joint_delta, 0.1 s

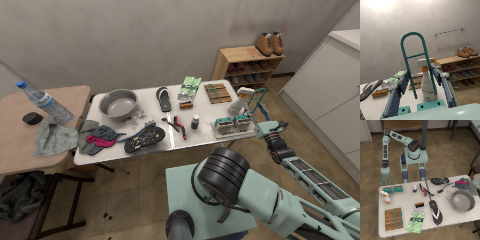R joints 135 85 55 124 60 34 8, 359 -350 212, 100 -1 3, -1 -100 6, 66. Torso joints 306. Base. Camera -10 124 729, 55 -9 -83, -16 -99 0

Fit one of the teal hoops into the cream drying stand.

R475554451434457590521498 T499 B500500500
